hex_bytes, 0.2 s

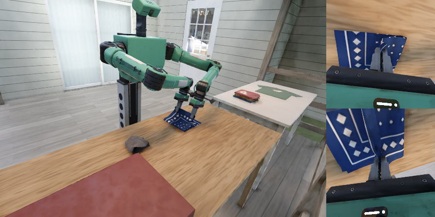R 144 513 1049, -21 96 -17, -72 -27 -64, 3. L 237 510 955, -20 97 -17, -72 -26 -65, 3. Base. Camera 1391, 3 44 90, 100 -7 0

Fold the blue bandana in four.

7C066C8BB71480F80AFFF7D66208D27088087E7F5E800800800
